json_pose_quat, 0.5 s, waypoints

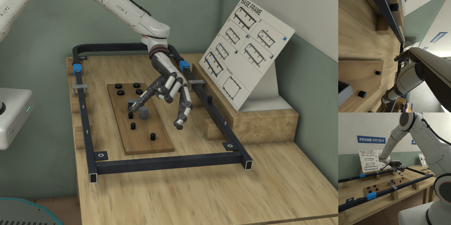R 627 -30 98, -38 -66 -65, 87 -50 0, 136, tips 21 -15 175, 34 149 177, 9 148 178, -14 57 93, -30 55 85. Base. Camera 671 -1317 764, 0 89 -45, 100 3 6
{"arm": {"position": [0.627, -0.030, 0.098], "rotation": [0.208, 0.786, 0.454, -0.363], "gripper": 0.136, "thumb": [0.021, -0.015, 0.175], "index": [0.034, 0.149, 0.177], "middle": [0.009, 0.148, 0.178], "ring": [-0.014, 0.057, 0.093], "little": [-0.030, 0.055, 0.085]}, "base": [0.000, 0.000, 0.000]}

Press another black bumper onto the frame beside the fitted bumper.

{"arm": {"gripper": 0.092, "thumb": [0.022, 0.013, 0.177], "index": [0.034, 0.122, 0.178], "middle": [0.009, 0.125, 0.178], "little": [-0.030, 0.056, 0.084]}}
